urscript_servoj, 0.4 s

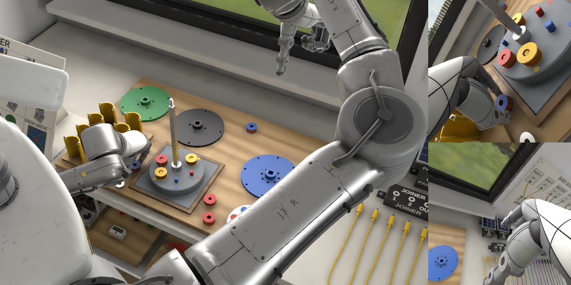R joints 101 26 -64 71 -114 88 -115, 677 97 473, 0 0 -100, 100 0 0, 67, tips 9 -6 134, 17 107 136, 7 47 81, -11 43 72. L joints -15 26 -13 123 -10 -74 29, 427 413 38, -3 26 -97, -98 -21 -2, 15, tips 15 -28 134, 16 -71 135, 7 -47 72, -10 -44 63. Torso joints 826. Camera 39 -471 1086, 42 56 -72, 80 -60 0
servoj([1.7708, 0.4525, -1.1253, 1.2385, -1.9940, 1.5386, -2.0151]) # right
rq_move(89) # right
set_thumb([0.009, -0.006, 0.134]) # right
set_index([0.017, 0.107, 0.136]) # right
set_middle([0.007, 0.047, 0.081]) # right
set_ring([-0.011, 0.043, 0.072]) # right
servoj([-0.2665, 0.4582, -0.2246, 2.1475, -0.1662, -1.2971, 0.5018]) # left
rq_move(219) # left
set_thumb([0.015, -0.028, 0.134]) # left
set_index([0.016, -0.071, 0.135]) # left
set_middle([0.007, -0.047, 0.072]) # left
set_ring([-0.010, -0.044, 0.063]) # left
set_torso([0.826])

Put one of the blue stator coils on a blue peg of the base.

servoj([1.7703, 0.4536, -1.1251, 1.2394, -1.9938, 1.5384, -2.0151]) # right
rq_move(142) # right
set_thumb([0.011, 0.009, 0.134]) # right
set_index([0.016, 0.091, 0.136]) # right
set_middle([0.006, 0.047, 0.081]) # right
set_ring([-0.010, 0.043, 0.072]) # right
servoj([-0.2189, 0.4554, -0.2406, 2.2927, -0.1617, -1.4881, 0.4816]) # left
rq_move(255) # left
set_thumb([0.016, -0.040, 0.131]) # left
set_index([0.018, -0.059, 0.132]) # left
set_middle([0.007, -0.048, 0.068]) # left
set_ring([-0.011, -0.046, 0.060]) # left
